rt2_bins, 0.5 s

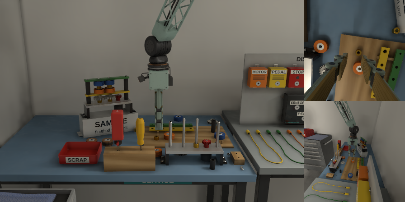R 904 167 66, -3 0 -100, 87 -49 -2, 42. Camera -236 840 563, 84 -47 -29, -49 -87 0

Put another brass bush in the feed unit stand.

0 136 129 117 128 128 128 195
